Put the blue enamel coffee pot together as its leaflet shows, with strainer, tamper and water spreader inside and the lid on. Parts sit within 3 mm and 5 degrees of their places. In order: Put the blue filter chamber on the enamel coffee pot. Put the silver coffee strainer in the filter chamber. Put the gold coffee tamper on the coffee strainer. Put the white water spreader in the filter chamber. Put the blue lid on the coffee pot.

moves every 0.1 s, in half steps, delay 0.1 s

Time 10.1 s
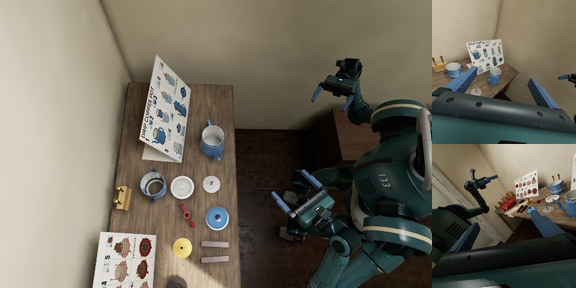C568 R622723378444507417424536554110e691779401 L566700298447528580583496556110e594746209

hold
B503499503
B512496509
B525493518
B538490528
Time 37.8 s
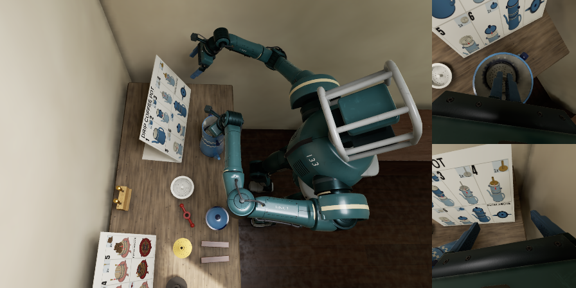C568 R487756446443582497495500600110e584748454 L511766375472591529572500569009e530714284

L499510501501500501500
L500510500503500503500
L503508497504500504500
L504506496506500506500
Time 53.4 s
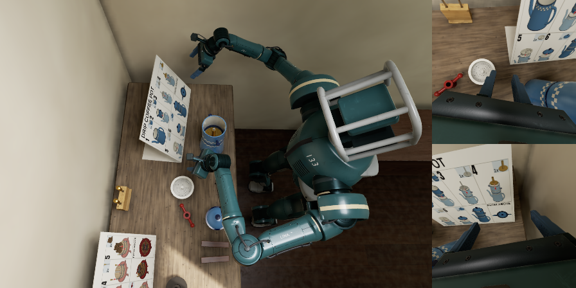C568 R488756446443582497495500600110e584748454 L486776330448583521537500593034e534719247

L466590441501490504503
L470594445501492504500e517544477
L471596449501494504500e517544483
L479580462500496503500e513538493
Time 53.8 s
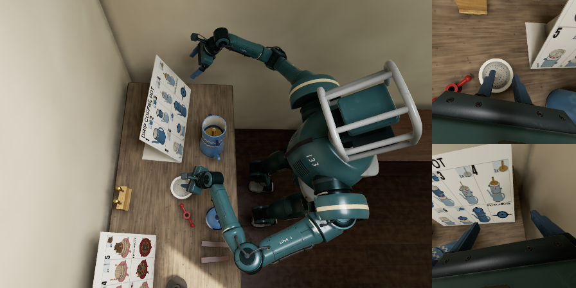C568 R487756446443582497495500600110e584748454 L479795319444581518531500595037e538729243

L486562472e510530496
L491534486
L497514494
hold
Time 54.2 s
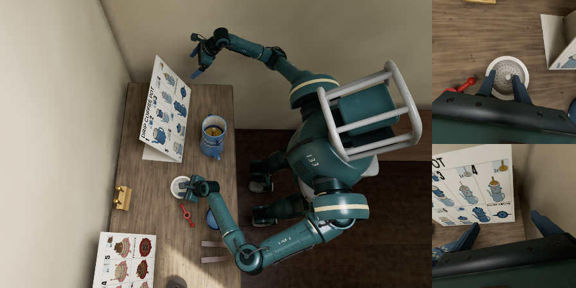C568 R487756446443582497495500600110e584748454 L477804315444581517530500595037e539733242

hold
hold
L496512516
L493524527
L494538523
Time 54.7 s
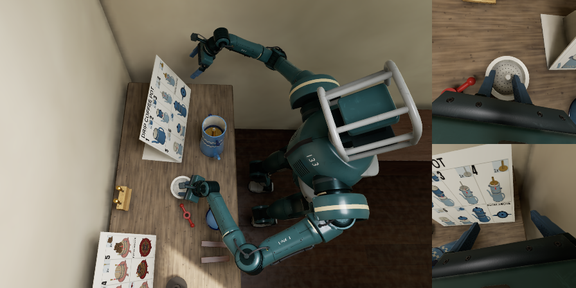C568 R488756446443582497495500600110e584748454 L476806317444581518530500595037e538735245

L497538509
L501528501
hold
hold
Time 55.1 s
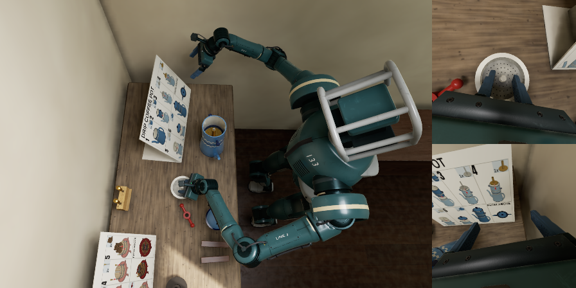C568 R487756446443582497495500600110e584748454 L476812319444581517530500595037e539739248

hold
hold
L499500499500500500463
hold
hold
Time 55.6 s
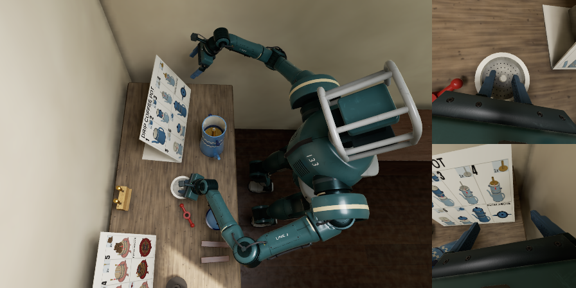C568 R487756446443582497495500600110e584748454 L476812319444581517530500595026e539738248

hold
hold
hold
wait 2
L500470500
